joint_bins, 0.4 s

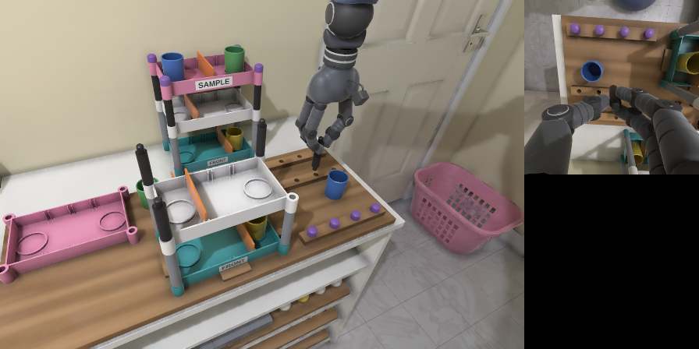R joints 132 56 -132 116 -77 17 75, 659 -422 178, 0 -1 -100, 37 93 -1, 5, tips 0 -13 176, 15 15 178, -15 13 177. Torso joints 600. Base. Camera 383 116 577, 48 -58 -66, -74 -67 6

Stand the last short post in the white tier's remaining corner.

137 113 144 146 125 145 160 0 128 130 128 128 126 127 128 126 128 127 128 128 128
